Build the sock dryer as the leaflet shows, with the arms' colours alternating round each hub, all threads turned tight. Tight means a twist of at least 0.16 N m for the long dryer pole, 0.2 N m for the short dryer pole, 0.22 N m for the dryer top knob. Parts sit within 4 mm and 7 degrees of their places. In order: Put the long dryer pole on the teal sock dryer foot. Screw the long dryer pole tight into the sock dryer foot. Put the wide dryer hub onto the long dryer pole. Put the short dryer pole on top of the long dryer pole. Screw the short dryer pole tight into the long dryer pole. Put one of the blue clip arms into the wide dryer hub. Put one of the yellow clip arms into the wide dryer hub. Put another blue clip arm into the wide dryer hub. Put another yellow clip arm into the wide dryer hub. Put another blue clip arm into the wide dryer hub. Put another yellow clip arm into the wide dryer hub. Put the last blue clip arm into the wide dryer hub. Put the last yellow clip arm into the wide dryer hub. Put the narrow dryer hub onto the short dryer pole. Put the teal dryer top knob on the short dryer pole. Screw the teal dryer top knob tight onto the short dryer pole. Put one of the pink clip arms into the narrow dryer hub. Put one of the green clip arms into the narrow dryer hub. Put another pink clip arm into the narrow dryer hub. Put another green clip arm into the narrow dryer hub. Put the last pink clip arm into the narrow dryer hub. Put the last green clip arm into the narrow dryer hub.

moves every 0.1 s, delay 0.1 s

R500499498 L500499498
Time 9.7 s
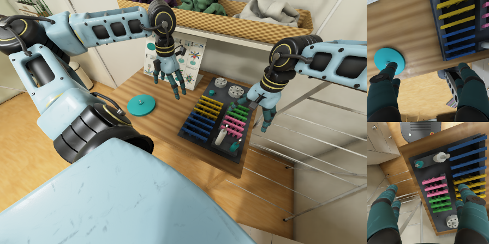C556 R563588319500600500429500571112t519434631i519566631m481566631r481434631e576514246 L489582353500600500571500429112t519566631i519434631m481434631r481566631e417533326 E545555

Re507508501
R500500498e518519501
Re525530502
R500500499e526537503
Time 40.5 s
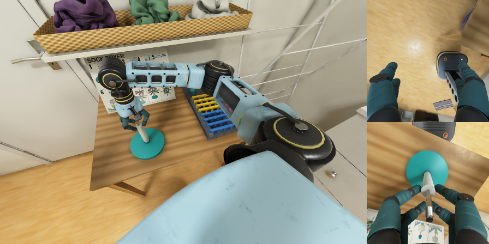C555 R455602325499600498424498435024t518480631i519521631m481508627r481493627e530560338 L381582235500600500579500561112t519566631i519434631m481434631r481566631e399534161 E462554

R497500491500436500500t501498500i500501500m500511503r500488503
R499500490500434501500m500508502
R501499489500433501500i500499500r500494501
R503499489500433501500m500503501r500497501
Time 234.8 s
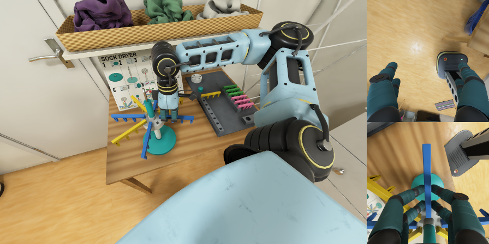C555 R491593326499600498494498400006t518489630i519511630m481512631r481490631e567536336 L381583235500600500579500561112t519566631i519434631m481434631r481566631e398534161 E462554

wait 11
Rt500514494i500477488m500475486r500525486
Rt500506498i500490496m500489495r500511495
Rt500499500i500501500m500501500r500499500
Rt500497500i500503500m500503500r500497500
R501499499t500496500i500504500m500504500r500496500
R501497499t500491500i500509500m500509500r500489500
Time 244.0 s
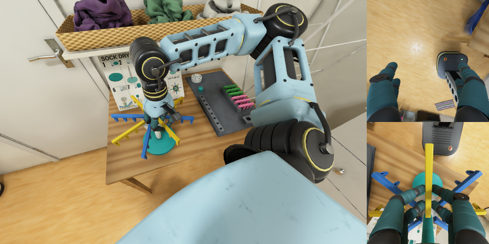C555 R485586313498600500426499433006t518490631i519512630m481511630r481489630e558528337 L381583235500600500579500561112t519566631i519434631m481434631r481566631e398534161 E462554

hold
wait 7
R502500501
hold
hold
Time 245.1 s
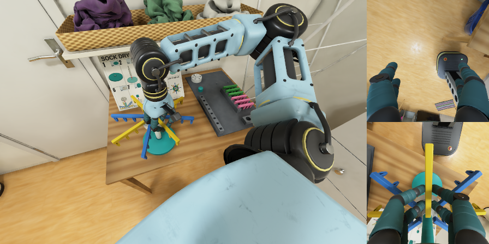C555 R485586313498600500426498433006t518490631i519512630m481511630r481489630e558528337 L381583235500600500579500561112t519566631i519434631m481434631r481566631e398535161 E462554

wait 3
R502501500499499500500
R503502500499498500500
R502503500
R502504500
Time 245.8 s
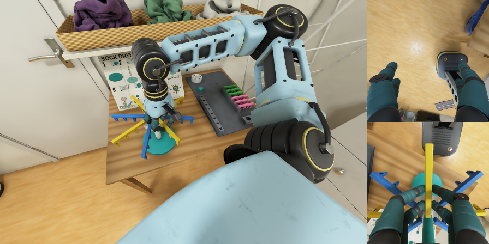C555 R485586313498600499427498432006t518490631i519512630m481511630r481489630e559529337 L381583235500600500579500561112t519566631i519434631m481434631r481566631e398535161 E462554

R501504500
R501504499
R501503499
hold
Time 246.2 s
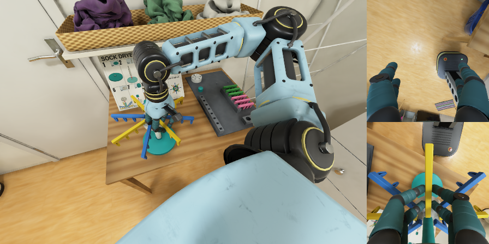C555 R485588313498600499427498432006t518490631i519512630m481511630r481489630e559529337 L381583235500600500579500561112t519566631i519434631m481434631r481566631e398534161 E462554

R501502500
R501502500
R501503500
R501503500
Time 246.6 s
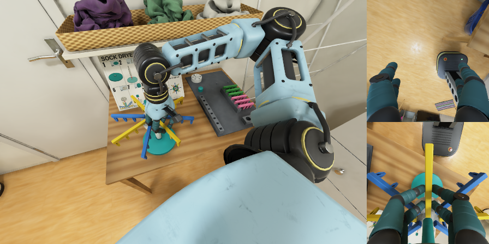C555 R485589313498600499427498432006t518490631i519512630m481511630r481489630e559530337 L381583235500600500579500561112t519566631i519434631m481434631r481566631e398534161 E462554

R501505500
R501506499
R501506499
R501506499
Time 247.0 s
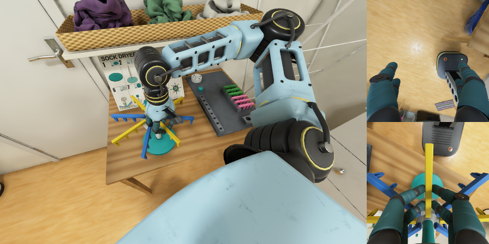C555 R485591313498600499427498432006t518490631i519512630m481511630r481489630e559530337 L381583235500600500579500561112t519566631i519434631m481434631r481566631e398534161 E462554

R502506500
R502505500
hold
hold
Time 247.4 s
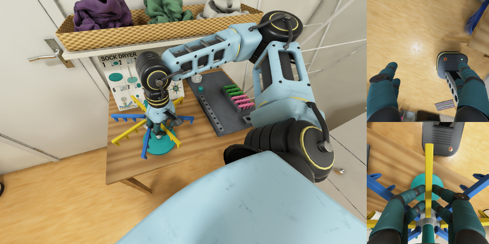C555 R485593313498600499427498432006t518490631i519512630m481511630r481489630e559531338 L381583235500600500579500561112t519566631i519434631m481434631r481566631e398534161 E462554

hold
Rt500508496i500487494m500488494r500511495
Rt500499500i500499500m500500501r500501500
Rt500498500i500502500m500502500r500498500
R501499500t500496500i500504500m500504500r500496500
Rt500490500i500509500m500509500r500491500
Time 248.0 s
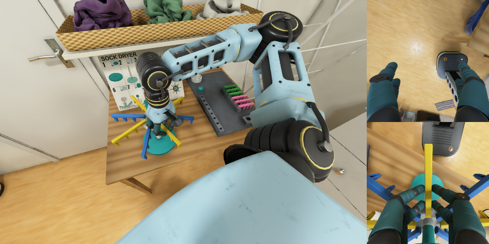C555 R485593313498600499427498432011t518487631i519514631m481514631r481487631e559531338 L381583235500600500579500561112t519566631i519434631m481434631r481566631e398535161 E462554

R501497499i500510500m500510500r500490500
R501489499i500505500m500506500r500494500
R501481500m500502500
R503475503
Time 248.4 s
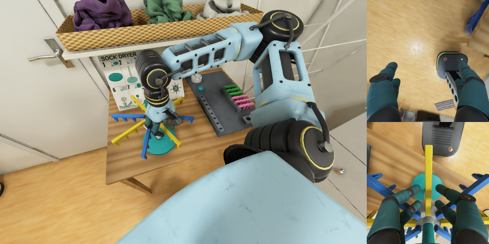C555 R485591313498600499427498432028t518478631i519522631m481522631r481479631e559531337 L381583235500600500579500561112t519566631i519434631m481434631r481566631e398535161 E462554

R505473507
R510475516
R515478525
R519483534
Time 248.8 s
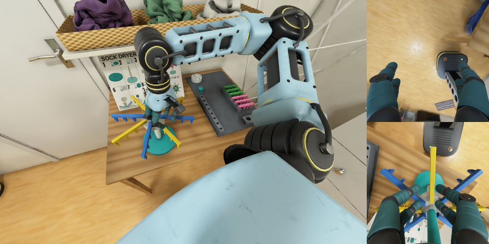C555 R488581318498600499427498432028t518478631i519522631m481522631r481479631e564529336 L381583235500600500579500561112t519566631i519434631m481434631r481566631e398534161 E462554

R520488539
R518493537
R514496531
R509498519
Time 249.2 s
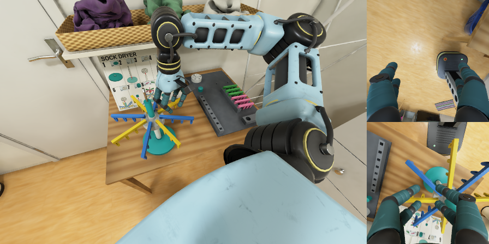C555 R493578329497600498427497431028t518478631i519522631m481522631r481479631e570532334 L381583235500600500579500561112t519566631i519434631m481434631r481566631e398535161 E462554

hold
hold
hold
B500499500
B504492500
